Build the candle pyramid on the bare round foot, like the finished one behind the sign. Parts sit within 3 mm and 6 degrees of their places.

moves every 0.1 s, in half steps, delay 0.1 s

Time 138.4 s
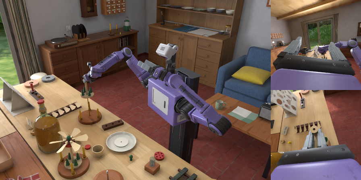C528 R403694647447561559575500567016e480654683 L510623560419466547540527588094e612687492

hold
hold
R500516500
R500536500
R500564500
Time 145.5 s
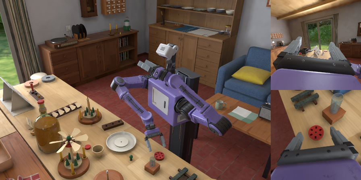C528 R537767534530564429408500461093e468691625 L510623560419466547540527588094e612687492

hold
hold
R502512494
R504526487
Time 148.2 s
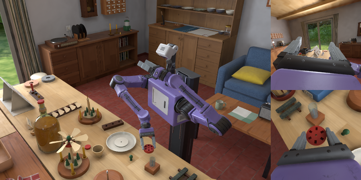C528 R516760531507564424400500491066e465686632 L510623560419466547540527588094e612687492

R383446522500550500500
R387448527500550500500
R392452533500550500500
R396454539500550500500
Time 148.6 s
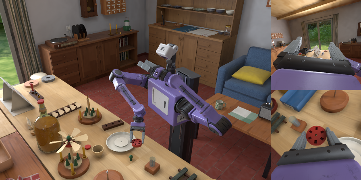C528 R496750534485564425402500520066e464679641 L510623560419466547540527588094e612687492

R399456544500552500500
R404458548502552501500
R406460553502550501500
R409460556502550501500
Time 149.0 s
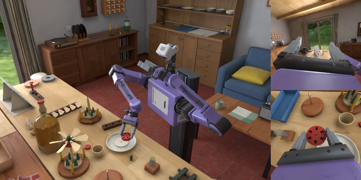C528 R480743542464564432412501548066e464673648 L510623560419466547540527588094e612687492

R411462558501550503500
R414462562499550502500
R417464565500552500500e515466530
R420466568500552500500
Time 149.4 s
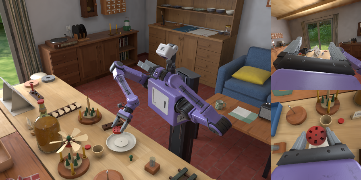C528 R465736552446564445429500571066e466668655 L510623560419466547540527588094e612687492

R421466570502552501500
R424468574502550501500
R427468579502550501500
R430470582500550500500
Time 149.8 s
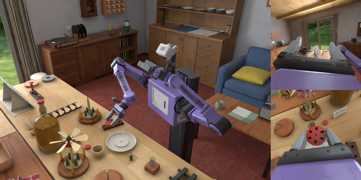C528 R452730564433564464453500588066e468664660 L510623560419466547540527588094e612687492

R433472585502550501500
R436474588502552501500
R441476592502552501500
R445476595500552500500
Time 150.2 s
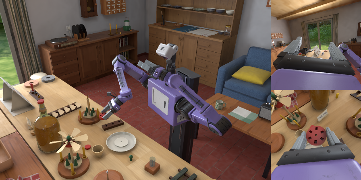C528 R441726579425564485480500598066e470661665 L510623560419466547540527588094e612687492

R446478598500550500500
R449478601502550501500
R452480604502550501500
R456480605502550501500
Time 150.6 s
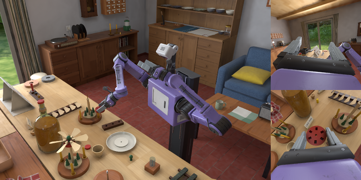C528 R432722595424564507509500600066e472658672 L510623560419466547540527588094e612687492

R460484607502552501500
R463484610502552501500
R464486612502552501500
R469486610502548501500
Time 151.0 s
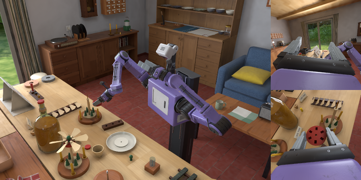C528 R426719613429564529538500593066e475657678 L510623560419466547540527588094e612687492

R474488603502544501500
R481490582502534501500
R486494559500526500500
R491498533
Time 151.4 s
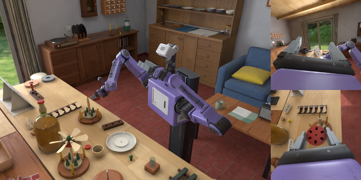C528 R422717630438564545558500581066e476657683 L510623560419466547540527588094e612687492

hold
R499498504502502501500
hold
hold
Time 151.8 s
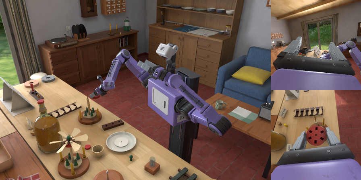C528 R421717632440564548562500578066e477657683 L510623560419466547540527588094e612687492

R500500500
R494500506
R482498515
R465496528
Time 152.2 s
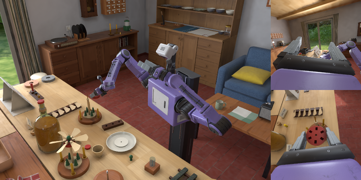C528 R420717633440564548562499578066e477657684 L510623560419466547540527588094e612687492

R445494543
R431492555
R424492561
R430496557499498502500
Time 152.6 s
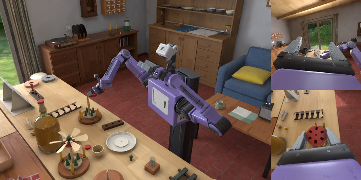C528 R411716640440564548562499578066e476660689 L510623560419466547540527588094e612687492

R442502546
R462510531
R480514516
R494518506
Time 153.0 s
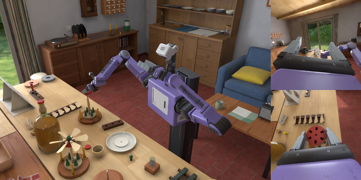C528 R402716648440564547562500579066e476663693 L510623560419466547540527588094e612687492

R500520500
R501522498
R500522500
R500516500
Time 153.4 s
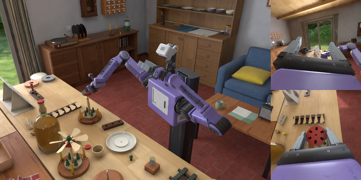C528 R402720648439564547561500579066e475664693 L510623560419466547540527588094e612687492

hold
hold
hold
R502514501
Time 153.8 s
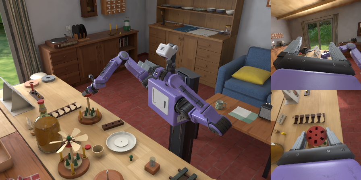C528 R402722648439564547561500579066e474665693 L510623560419466547540527588094e612687492

R502526501e496502494
R502536501
R501536498
R503530499
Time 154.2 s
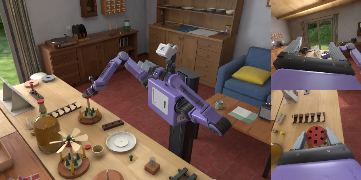C528 R402726648439564547562500579066e473665692 L510623560419466547540527588094e612687492

R503526499
hold
R502508501500500500524
hold
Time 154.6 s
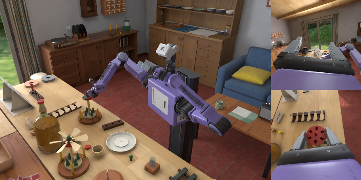C528 R402730648439564547561500579067e472667692 L510623560419466547540527588094e612687492

R500500500
hold
hold
hold
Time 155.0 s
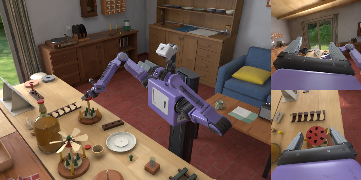C528 R402730648439564547562500579090e472667692 L510623560419466547540527588094e612687492

hold
R508484496
R511466493
R503442505499502497500
R487428525499504497500
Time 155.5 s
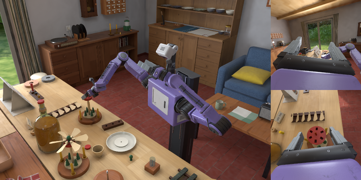C528 R403725648439564547562500579090e474665692 L510623560419466547540527588094e612687492

R457434557499506497500
R434454583497508497460
R415474600497508497460
R409488606497508497460
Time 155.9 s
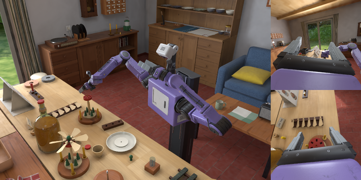C528 R393716659443566549565500576057e476666698 L510623560419466547540527588094e612687492

R409506606497508497472
R415526602499508497500
R422556594498508499500
R430584582498508499500
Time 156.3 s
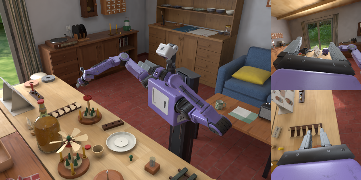C528 R379719677447568550568500573029e474672701 L510623560419466547540527588094e612687492

R440606572498506499500
R447618562498504499500
R454624554498504499500
R458626549498504499500
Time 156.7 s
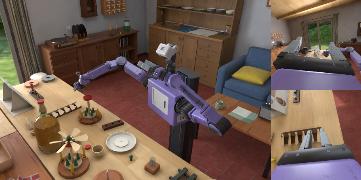C528 R369738688449569551571500571029e469681701 L510623560419466547540527588094e612687492

R462624544
R468616538498502499500
R476594528
R483568518
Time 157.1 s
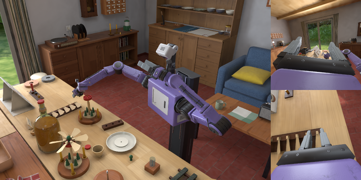C528 R363757696451570552572500569029e464690697 L510623560419466547540527588094e612687492

R491538508
hold
R500504500
R500502500500500500500
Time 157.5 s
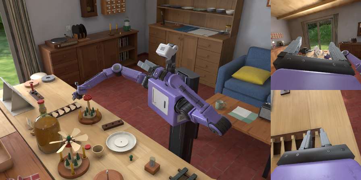C528 R362762697450570551572500569029e463692696 L510623560419466547540527588094e612687492

hold
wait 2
R497510503
R491520508
R485534514
